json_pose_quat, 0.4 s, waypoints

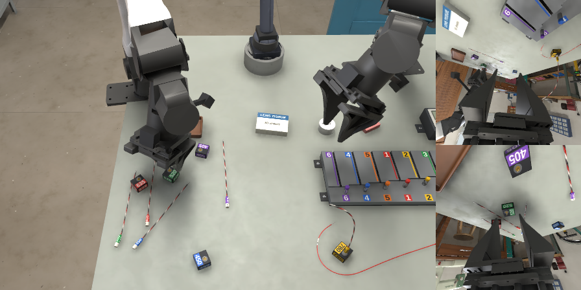R 315 -255 41, 31 -21 -93, 58 81 1, 42. L 353 50 143, 17 -56 -81, 96 28 0, 42. Camera 786 -217 692, -61 8 -79, 13 99 -1
{"right": {"position": [0.315, -0.255, 0.041], "rotation": [0.185, 0.301, 0.934, -0.054], "gripper": 0.042}, "left": {"position": [0.353, 0.050, 0.143], "rotation": [0.247, 0.569, 0.763, -0.183], "gripper": 0.042}}

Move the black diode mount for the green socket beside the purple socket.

{"right": {"position": [0.321, -0.256, 0.022], "rotation": [0.184, 0.306, 0.933, -0.052]}, "left": {"position": [0.354, 0.050, 0.143]}}
